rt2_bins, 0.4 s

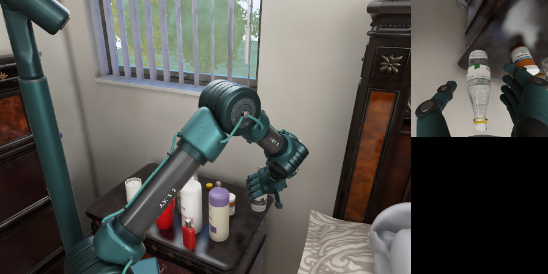R 579 355 862, 6 58 -81, -99 13 2, 86, tips 0 -53 145, 35 50 147, 12 51 147, -12 50 147, -35 50 147. Camera 125 -502 1508, 23 88 -41, 96 -26 -2

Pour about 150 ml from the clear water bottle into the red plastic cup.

0 133 161 95 128 128 128 91 128 128 127 128 128 127 128 128 127 128 127 128 128 127 128
